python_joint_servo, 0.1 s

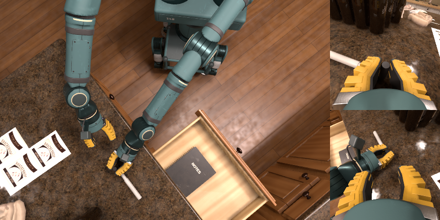R joints 8 35 -9 85 39 27 103, 716 -297 1059, 64 31 -71, 44 -90 1, 47. L joints -29 95 -16 26 139 0 40, 821 -254 946, 81 -46 -36, -50 -87 0, 13. Torso joints 110. Camera 694 -86 1972, -11 -1 -99, -12 99 0
right.servo_j([0.139, 0.606, -0.163, 1.483, 0.677, 0.474, 1.796])
right.gripper.move(0.047)
left.servo_j([-0.514, 1.651, -0.282, 0.458, 2.425, -0.006, 0.690])
left.gripper.move(0.013)
torso.move(0.110)

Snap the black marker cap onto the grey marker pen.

right.servo_j([0.141, 0.604, -0.162, 1.485, 0.678, 0.474, 1.794])
right.gripper.move(0.046)
left.servo_j([-0.579, 1.610, -0.445, 0.568, 2.503, 0.058, 0.780])
left.gripper.move(0.007)
